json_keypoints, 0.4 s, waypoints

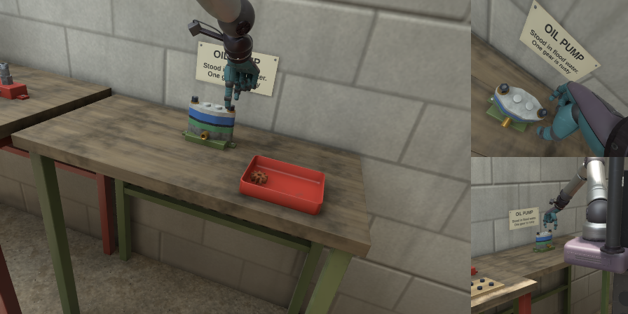R 566 -414 139, 0 0 -100, 99 -17 0, 41, tips 15 8 124, 15 86 125, 6 43 74, -10 40 66, -21 39 60. Base. Camera -213 -498 389, 88 6 -47, 14 -98 14
{"arm": {"points": [566.4, -413.8, 258.9, 536.0, -408.5, 139.0, 596.5, -418.7, 138.9], "thumb": [15.1, 8.2, 124.5], "index": [15.1, 85.6, 125.1], "middle": [6.0, 43.4, 74.0], "ring": [-9.8, 40.0, 66.4], "little": [-20.7, 39.1, 59.5]}, "base": [0.0, 0.0, 0.000]}

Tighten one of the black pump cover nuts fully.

{"arm": {"points": [567.6, -413.8, 255.3, 546.3, -415.1, 135.4, 588.0, -412.2, 135.2], "thumb": [15.1, 21.8, 124.6], "index": [15.0, 71.0, 125.3], "middle": [6.0, 43.5, 74.1], "ring": [-9.9, 40.0, 64.9], "little": [-21.0, 39.1, 59.0]}, "base": [-0.2, 0.2, 0.001]}
